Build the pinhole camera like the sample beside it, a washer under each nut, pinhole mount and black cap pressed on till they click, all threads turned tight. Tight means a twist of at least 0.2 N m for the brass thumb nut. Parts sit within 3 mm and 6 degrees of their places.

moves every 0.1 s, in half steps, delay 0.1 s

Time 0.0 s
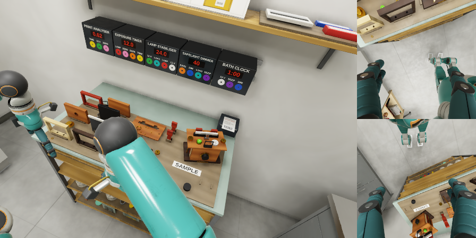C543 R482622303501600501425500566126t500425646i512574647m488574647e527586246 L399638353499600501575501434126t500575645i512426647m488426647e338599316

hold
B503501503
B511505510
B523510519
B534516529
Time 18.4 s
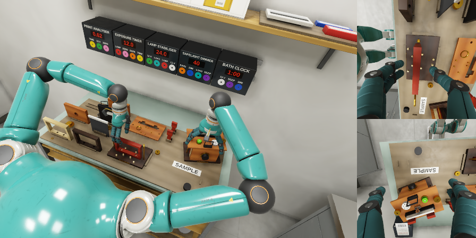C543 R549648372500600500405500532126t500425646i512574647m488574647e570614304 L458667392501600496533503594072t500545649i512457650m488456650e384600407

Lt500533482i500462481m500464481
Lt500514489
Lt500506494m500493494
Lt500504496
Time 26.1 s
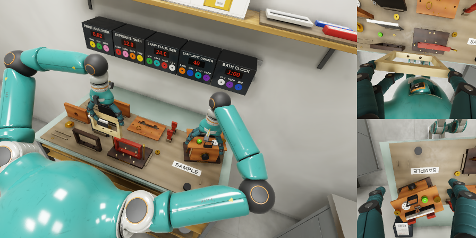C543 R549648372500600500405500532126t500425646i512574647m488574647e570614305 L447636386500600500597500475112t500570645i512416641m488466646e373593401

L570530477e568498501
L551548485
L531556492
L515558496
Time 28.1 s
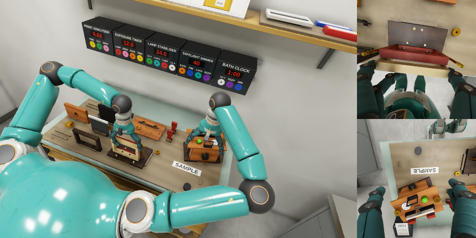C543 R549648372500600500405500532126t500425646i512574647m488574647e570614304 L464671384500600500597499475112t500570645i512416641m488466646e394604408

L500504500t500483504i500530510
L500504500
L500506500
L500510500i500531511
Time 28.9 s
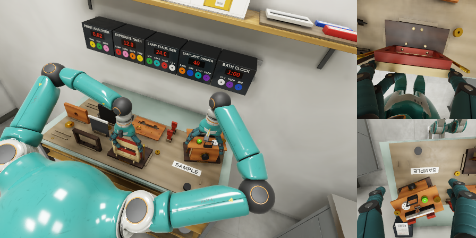C543 R549648372500600500405500532126t500425646i512574647m488574647e570614305 L464675384501600499597499475112t500571645i512417642m488466646e394606409

hold
Lt500491502i500515506
Lt500499500i500500501
Lt500501500i500498499m500498500
Lt500502500i500498498m500497500
Lt500504500i500498498m500495500
Lt500506499i500495495m500487500
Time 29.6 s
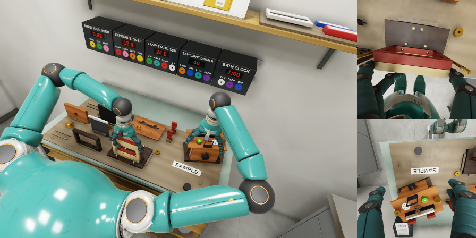C543 R549648372500600500405500532126t500425646i512574647m488574647e570614305 L464675384501600499597499475117t500574645i512414640m488464646e394606410

Lt500512495i500487491m500472501
Lt500517490i500484489m500462498
Lt500512492i500488491m500464493
Lt500504497i500496497m500474492
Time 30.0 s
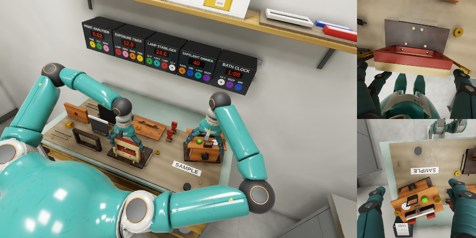C543 R549648372500600500405500532126t500425646i512574647m488574647e570614305 L464675384501600499597499475126t500587639i512400631m488433647e394606410

Lt500498500i500503501
Li500506504m500493497
Li500508505
Li500507504
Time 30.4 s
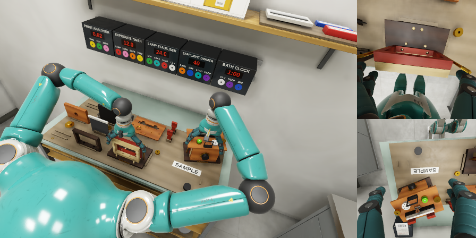C543 R549648372500600500405500532126t500425646i512574647m488574647e570614304 L464675384501600499597499475126t500588637i512402632m488414640e394606410

Li500507504
Li500507505
Li500506504
hold
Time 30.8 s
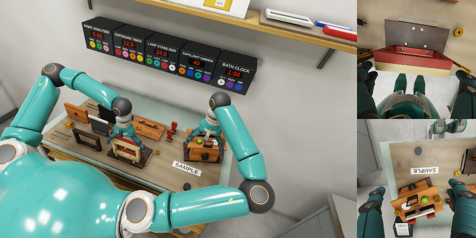C543 R549648372500600500405500532126t500425646i512574647m488574647e570614304 L464675384501600499597499475126t500587637i512410637m488413639e394606410

L500484500
L500456500
L500428500e491464482
L500414500
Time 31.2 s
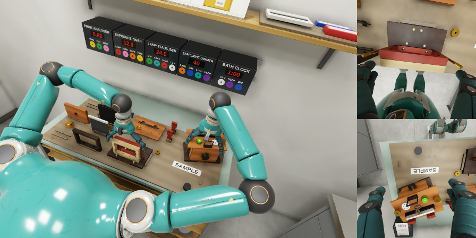C543 R549648372500600500405500532126t500425646i512574647m488574647e570614305 L464669384501600499597499475126t500587637i512413638m488413639e393605409

L502408499
L499410498
L499408498
L500408500e500462473
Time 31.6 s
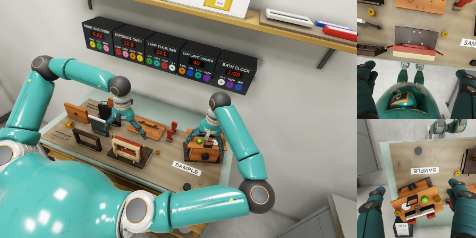C543 R549648372500600500405500532126t500425646i512574647m488574647e570614304 L464649384501600499597498475126t500587637i512413639m488413639e392597404

L497408502
L490408507
L473418520
L450432537
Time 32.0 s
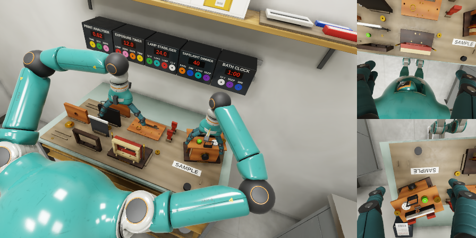C543 R549648372500600500405500532126t500425646i512574647m488574647e570614304 L462629385501600499597498475126t500587637i512413639m488413639e391590399

L428454551501500502500
L417480559
L411498564e419520508
L407504567e416524505
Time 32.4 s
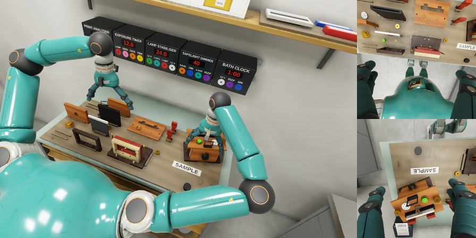C543 R549648372500600500405500532126t500425646i512574647m488574647e570614304 L446621396501600500597499475126t500587637i512413639m488413639e379590400

L407506567e421526501
L410508567e427530499
L410506567e432530496
L409504568e437528492
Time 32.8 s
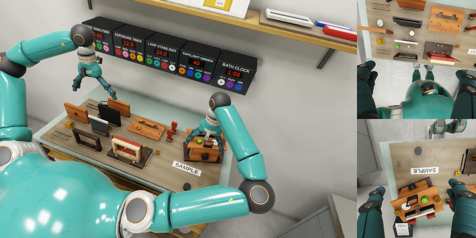C543 R549648372500600500405500532126t500425646i512574647m488574647e570614304 L426623410501600499597499475126t500587637i512413639m488413639e362596400

L407506567e441518484
L409506565501500502500e445510476
L409504565e452504473
L410504567e458502474
